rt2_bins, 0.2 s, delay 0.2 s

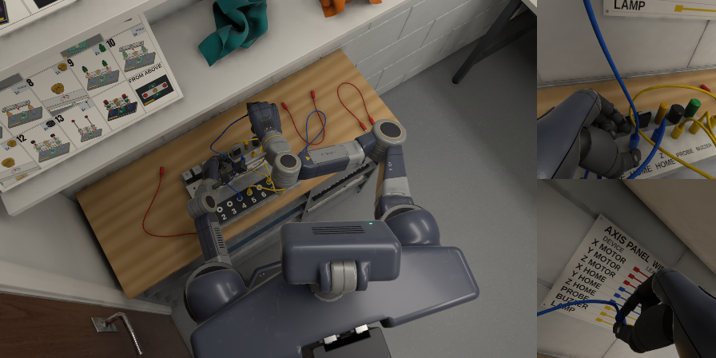R 538 7 363, 61 5 -79, 79 0 62, 2, tips 16 35 124, 16 58 125, 7 45 63, -10 43 56, -22 42 51. L 519 94 69, 18 -65 -74, -97 -24 -3, 12, tips 15 -28 124, 15 -66 125, 6 -43 74, -10 -40 66, -21 -39 59. Base. Camera -8 133 1444, 31 -10 -95, -30 -96 1

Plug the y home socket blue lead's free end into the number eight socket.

0 116 121 110 143 139 106 255 128 128 128 128 128 128 128 128 128 128 128 128 128 128 128 126 137 139 126 129 122 223 128 128 128 128 128 128 128 128 128 128 128 128 128 128 128 128 128 128
